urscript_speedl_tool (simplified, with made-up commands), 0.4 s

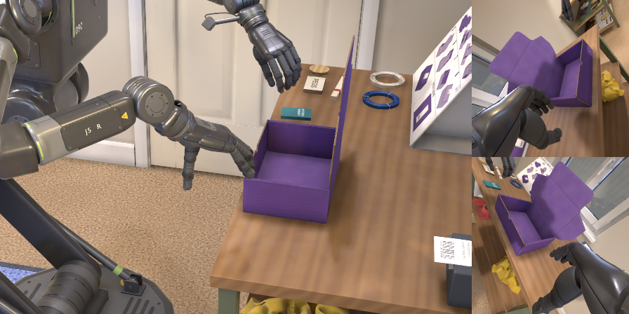R -19 752 1219, 11 99 5, 92 -12 37, 95, tips 15 -8 124, 21 102 126, 4 102 126, -13 102 121, -28 100 105. L 112 763 1643, 30 95 -8, -41 20 89, 40, tips 15 -20 124, 21 -75 125, 3 -74 125, -13 -75 122, -28 -77 109. Base. Camera 1662, 1 50 86, 100 -2 0

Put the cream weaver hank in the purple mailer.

right: speedl(in_tool([-0.032, -0.021, -0.006, -0.02, -0.03, 0.20]), a=5)
right: rq_move(3)
right: set_thumb([0.000, 0.000, 0.000])
right: set_index([0.000, 0.000, 0.000])
right: set_middle([0.000, 0.000, 0.000])
right: set_ring([0.000, 0.000, 0.000])
right: set_little([0.000, 0.000, 0.000])
left: speedl(in_tool([-0.025, 0.095, -0.033, -0.16, 0.20, -0.62]), a=5)
left: rq_move(149)
left: set_thumb([0.000, 0.000, 0.000])
left: set_index([0.000, 0.000, 0.000])
left: set_middle([0.000, 0.000, 0.000])
left: set_ring([0.000, 0.000, 0.000])
left: set_little([0.000, 0.000, 0.000])
set_base([0.000, 0.000, 0.000])
